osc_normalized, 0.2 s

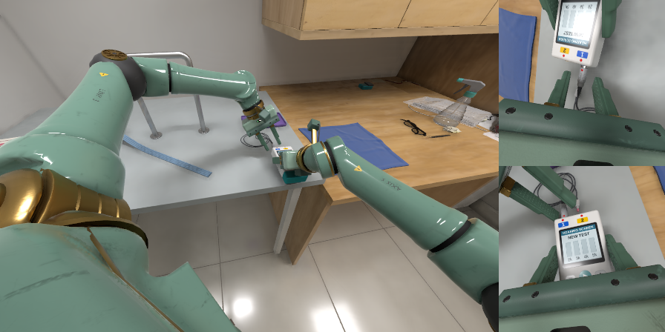R 582 255 46, 37 65 -66, 83 -55 -8, 70. L 606 335 53, 24 -43 -87, -73 51 -45, 36. Camera 197 57 421, 52 49 -70, 69 -72 0

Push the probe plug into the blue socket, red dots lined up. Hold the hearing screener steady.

[0.000, 0.000, 0.000, 0.000, 0.000, 0.000, -0.08, -0.013, 0.003, 0.018, 0.000, 0.000, 0.000, 0.35]
